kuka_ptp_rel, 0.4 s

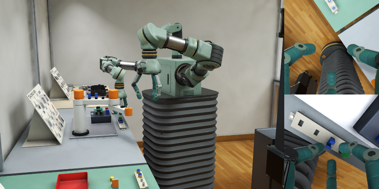R joints 97 39 -102 137 -122 98 -15, 342 -148 74, 1 0 -100, -12 -99 0, 30, tips 0 -23 146, 20 11 146, -20 11 147. L joints 145 67 -128 83 -122 134 -54, 418 519 298, 0 0 -100, 96 -27 0, 62, tips 0 38 146, 34 -19 147, -34 -19 147. Torso joints 334. Base. Camera 875 1616 522, -36 -92 -18, -93 36 -1

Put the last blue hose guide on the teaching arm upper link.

R: PTP_REL {A1 -1.28, A2 0.25, A3 -0.86, A4 0.38, A5 -1.75, A6 -0.49, A7 1.56}
R: GRIP(29.8)
L: GRIP(61.4)
